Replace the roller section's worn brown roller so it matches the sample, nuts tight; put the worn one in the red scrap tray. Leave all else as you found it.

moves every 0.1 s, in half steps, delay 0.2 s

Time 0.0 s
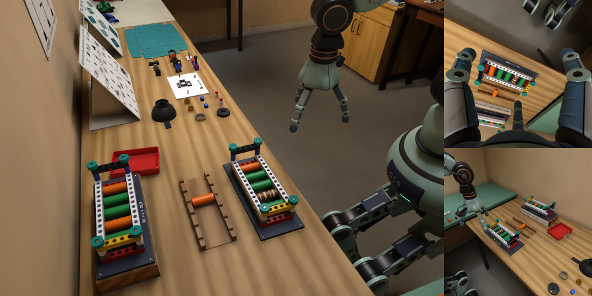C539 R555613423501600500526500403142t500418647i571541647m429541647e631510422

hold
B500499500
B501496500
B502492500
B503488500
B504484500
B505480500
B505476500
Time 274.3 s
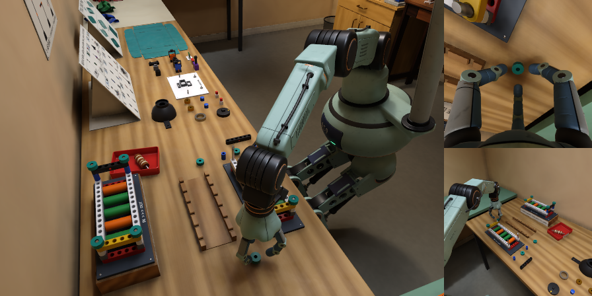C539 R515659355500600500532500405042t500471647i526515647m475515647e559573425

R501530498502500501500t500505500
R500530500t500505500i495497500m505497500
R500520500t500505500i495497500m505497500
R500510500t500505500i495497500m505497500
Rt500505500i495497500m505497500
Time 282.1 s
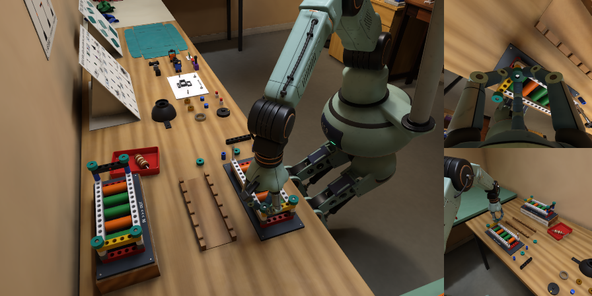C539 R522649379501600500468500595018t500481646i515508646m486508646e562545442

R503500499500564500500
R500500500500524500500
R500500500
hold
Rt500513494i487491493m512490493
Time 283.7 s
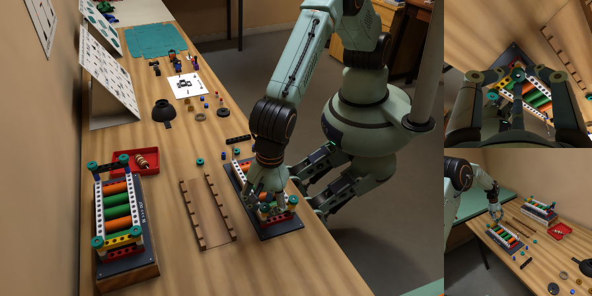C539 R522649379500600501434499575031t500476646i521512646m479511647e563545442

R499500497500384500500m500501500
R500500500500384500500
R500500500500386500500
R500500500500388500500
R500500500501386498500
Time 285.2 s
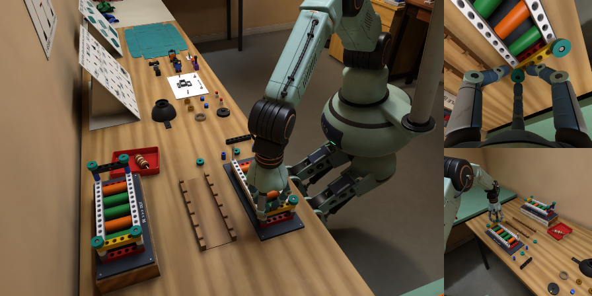C539 R522649379501600501575500434033t500475646i521512646m479513647e562545442

R500500500500384500500
R500500500502384501500
R500500500500386500500
R500500500500394500500
R500500500500432500500
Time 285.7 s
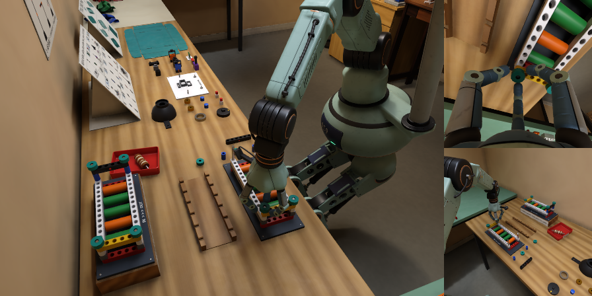C539 R522649379500600501594500535033t500475646i521512646m479513647e562545442

R500500500500478500500
hold
R500500500
Rt500504500i496498500m504497500
R500500500500502500500
R500500500500504500500t500504500i496498500m504497500
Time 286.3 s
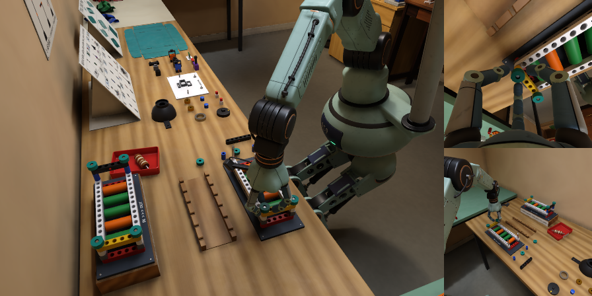C539 R522649379500600501572499569033t500475646i521512646m479513647e562545442

R500500500500506500500t500504500i496498500m505497500
R500500500500510500500t500504500i496498500m505498500
R500500500500516500500t500504500i496498500m505497500
R500500500500526500500t500502499i496498498m504497498
R500500500500560500500t500508496i488494494m512493493
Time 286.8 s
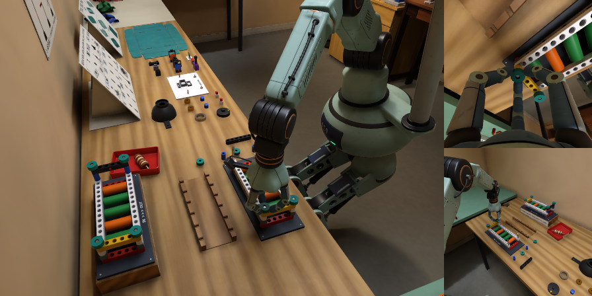C539 R522649379500600501577500564022t500481647i517510647m484510647e562545442

R500502500500596500500t500513493i481490489m518488488
R500500500500612500500t500515493i479489488m520487487
R500500500500614500500t500514493i480490488
R500500500500614500500
R500498500500614500500
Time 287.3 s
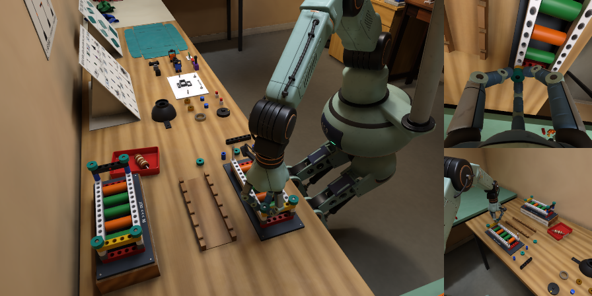C539 R522649379500600501600500494019t500482646i516508646m486509646e562545442

R500498500500614500500m519487488
R499500502500614500500
R499500502500616500500
R500498500500614500500
R500498500500614500500
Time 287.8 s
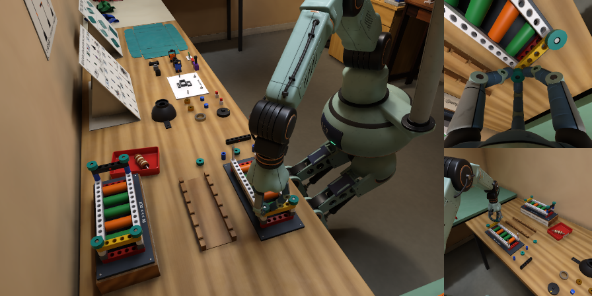C539 R522649379500600500542500409019t500482646i515508646m486509646e562545442

R502498501500616500500
R502498501500616500500
R502500501500616500500
R502500501500614500500
R502498501500616500500
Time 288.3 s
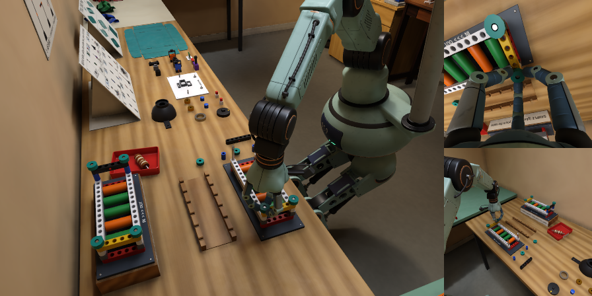C539 R522649379500600501440501420019t500482646i515508646m485509646e563545442

R502498501500614500500
R502498501498614499500
R502498501497614501500i480491488m518486487
R502500501500614500500
R503500499500614500500
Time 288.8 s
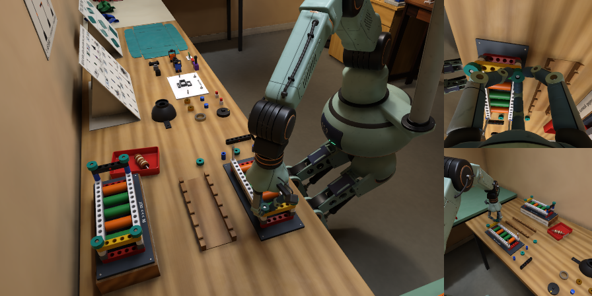C539 R521649379500600500401500516019t500482646i515509646m486509646e562545442

R503498499500614500500
R503498499500616500500
R501498498500616500500
R501498498500616500500
R501498498500604500500
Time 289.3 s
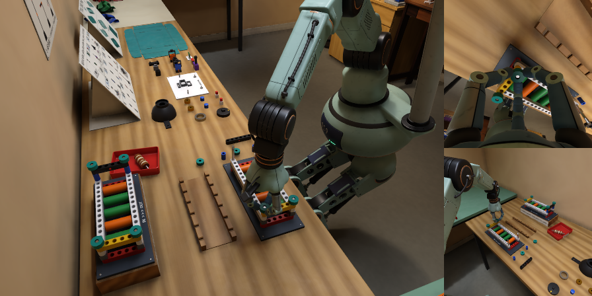C539 R521649379500600501468499595019t500482646i515509646m485509646e562545442

R501498498499566502500
hold
R501498498500504500500
hold
hold
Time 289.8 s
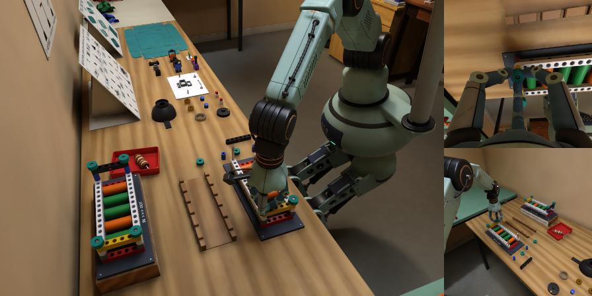C539 R522649379500600501529499596019t500482646i515509646m485509646e562545442

R501498498500496500500t500511495i485492492m514489491
R501498498500492500500t500504499i495497498m505496498
R501498498500484500500t500499500i501501500m499501500
R501498498500472500500t500497500i503502500m498502500
R500500500500438500500t500495500i504502500m496502500
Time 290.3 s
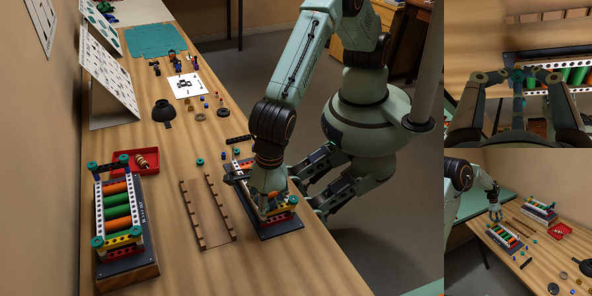C539 R521649379500600501526499597020t500482646i516509646m484509647e562545442

R500500500500402500500
R500500500500388500500t500498500m496502500
R500500500500386500500t500499500i502501500
R500500500500384500500t500499500
R500500500501384498500m499501500
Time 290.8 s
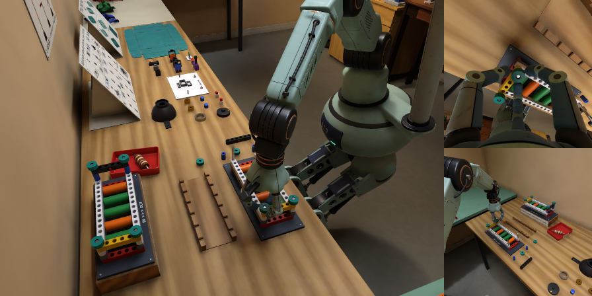C539 R522649379500600501452499588030t500477646i520512647m480511647e563545442

R500500500501386498500t500499500i501500500
R499500502500384500500
R499500502500384500500
R500500500500386500500
R500502500500388500500
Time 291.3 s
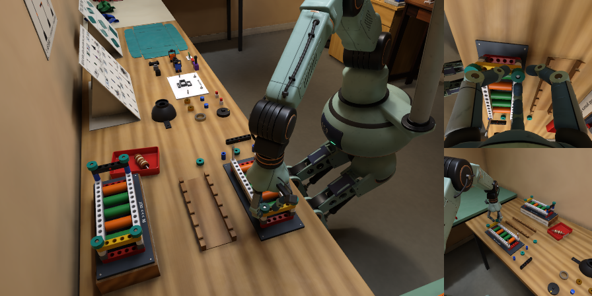C539 R522649379500600501400500497033t500476646i521512647m479512647e563545442

R500500500500386500500
R500500500500384500500
R500500500500384500500
R500500500502386501500
R500500500502386501500
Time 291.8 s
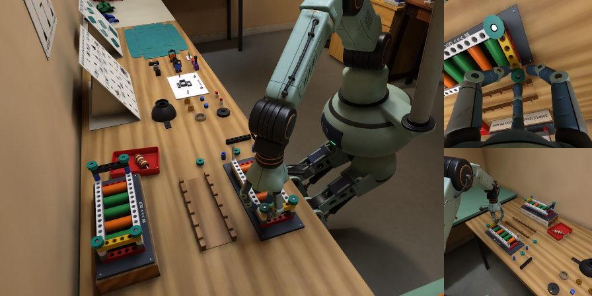C539 R522649379500600500456500410033t500476646i521512647m479512647e562545442

R501500498501386498500
R500500500501384498500
R500500500500384500500
R500500500500386500500
R500500500500384500500
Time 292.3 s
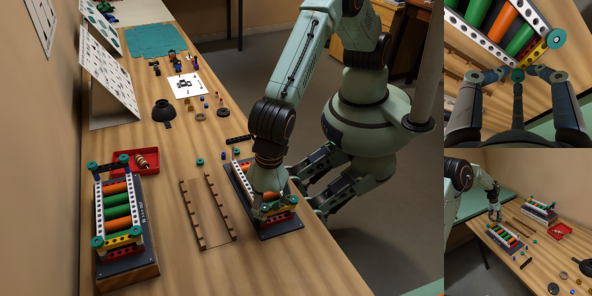C539 R522649379501600501559500419033t500476646i521512647m479512647e562545442

R500500500500384500500
R500500500500384500500
R500500500499386502500
R500500500499388502500
R500500500500396500500
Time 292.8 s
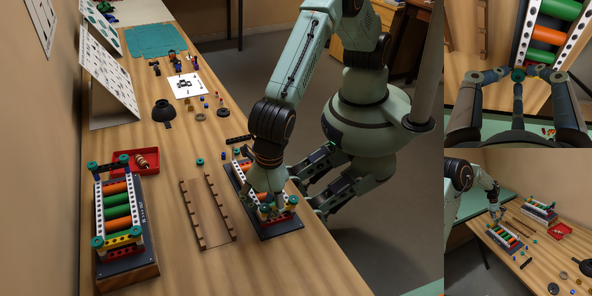C539 R522649379500600501599499515033t500476646i521512647m479512647e562545442

R500500500500432500500
hold
hold
hold
R500500500500502500500t500504501i496498500m504497500
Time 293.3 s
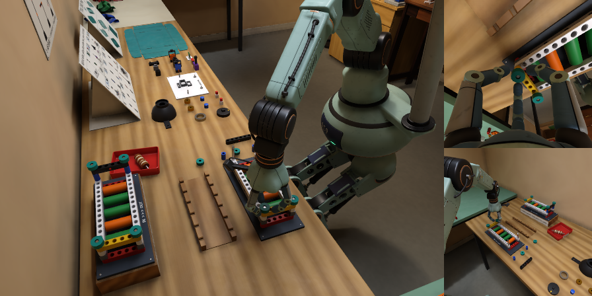C539 R522649379500600500572500570033t500476646i521512647m479512647e562545442

R500500500500504500500
R500500500500506500500t500504500i496498500m504497500
R500500500500510500500t500506500i496497500m505498500
R500500500500516500500t500506500i496498500m505498500
R500500500500526500500t500501500i496497500m505498500
R502500501500562500500t500504498i495498498m505497498
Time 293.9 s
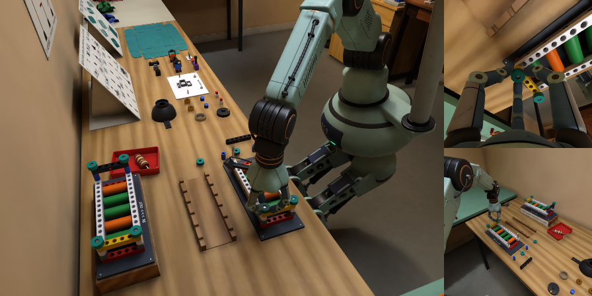C539 R521649379500600500575500566023t500480647i517510647m483510647e562545442

R502502501500596500500t500510495i487494493m512492493
R500502500500612500500t500517492i480491488m518488488
R500500500500614500500t500517491i479491488m519487487
R500500500500616500500
R500500500500614500500
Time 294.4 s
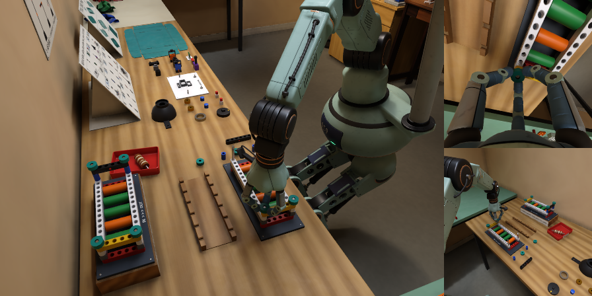C539 R522649379500600500600500506019t500482647i516507646m485509647e563545442

R500500500500614500500t500515492m519486487
R500498500500614500500i480492488
R500498500498616499500
R500500500498616499500
R500498500500614500500
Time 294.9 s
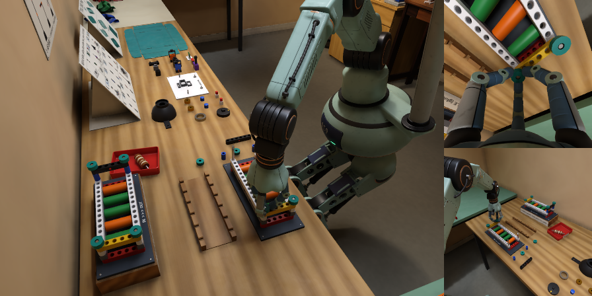C539 R522649379500600501552501415018t500483646i516507646m485510647e562545442

R500498500500614500500
R500500500500612500500
R500498500500616500500i480493489
R500498500500614500500
R500498500500616500500
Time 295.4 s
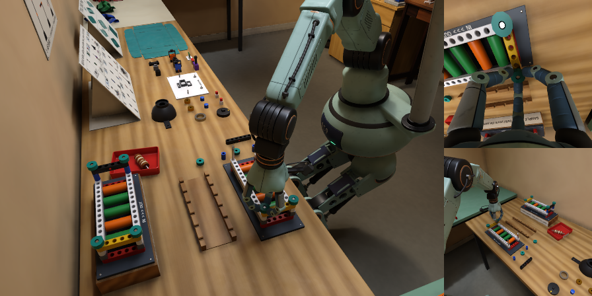C539 R522649379500600501449501414018t500483646i515507646m485509647e562545442

R500498500500614500500
R500500500500614500500i479493489m518485487
R499498502499614502500
R499498502499614502500
R502500501500616500500
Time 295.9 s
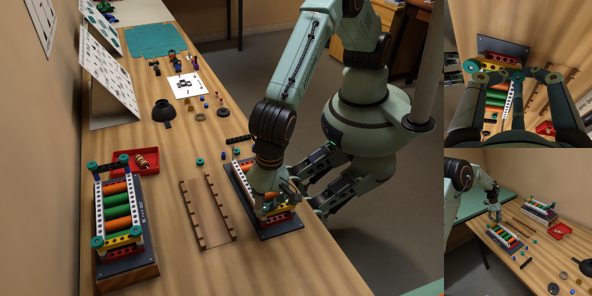C539 R522649378500600501400500505018t500483646i515508646m485509647e562545441

R502498501498614499500
R501498503500614500500
R501498503500614500500
R502498501500616500500
R502498501500608500500
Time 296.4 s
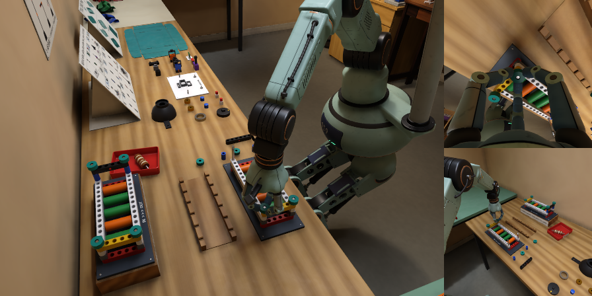C539 R521649379500600501458500591018t500483646i515508646m484508646e562545442

R502498501500566500500
hold
hold
hold
Rt500508496i490496495m510493494
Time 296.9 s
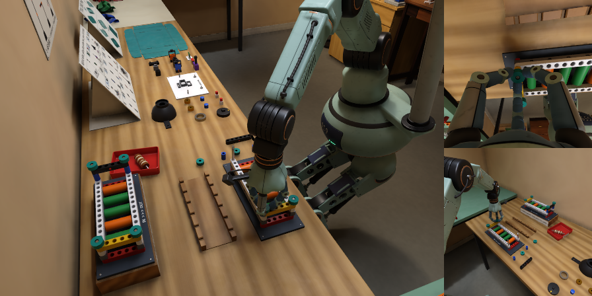C539 R521649379501600500529499596018t500483646i514508646m484508646e562545442

R503498499500494500500t500501500i499500500m501500500
R503498499500484500500t500498500i502501500m498501500
R503500499500470500500t500496500i503502500m497502500
R502500501500436500500t500494500i505503500m495503500
R500500500500400500500t500494500i506503500
R500500500500384500500t500497500i504502500m497502500
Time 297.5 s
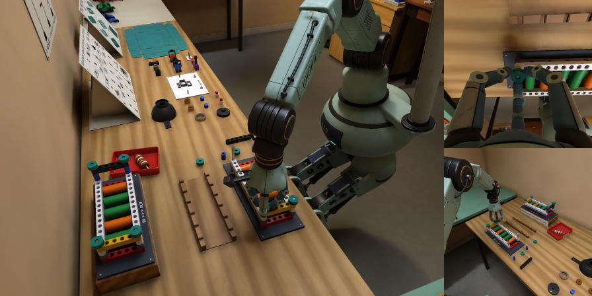C539 R521649379500600501518499598024t500480647i517510646m482510647e562545442

R500500500500384500500
R500500500500384500500
R500500500500384500500
R500500500500382500500
R500500500500382500500
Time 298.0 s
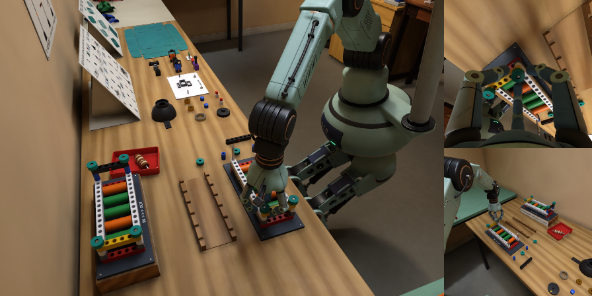C539 R522649379500600501425500566034t500475646i522512646m478512647e562545442

R500500500500384500500
R500500500500382500500
R500500500500384500500
R500500500500384500500
R500500500500382500500
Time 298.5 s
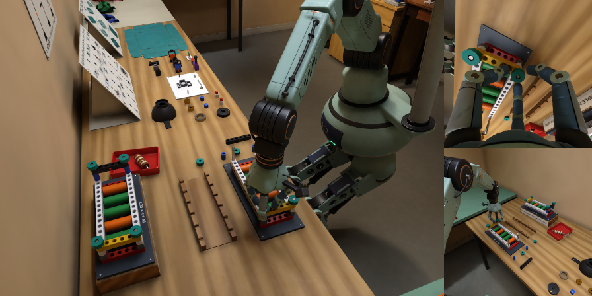C539 R522649379500600500407500462034t500475646i522512646m478512647e562545442

R500500500502384501500
R500500500502384501500
R500500500501384498500
R500500500501384498500
R500500500500384500500
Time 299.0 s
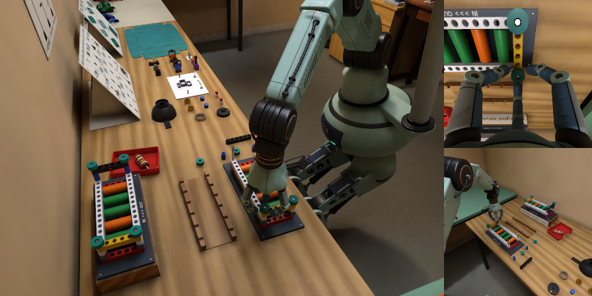C539 R522649379500600500492500400034t500475646i522512646m478512647e563545442

R500500500500382500500
R500500500500382500500
R500500500500384500500
R500500500499384502500
R500500500499382502500
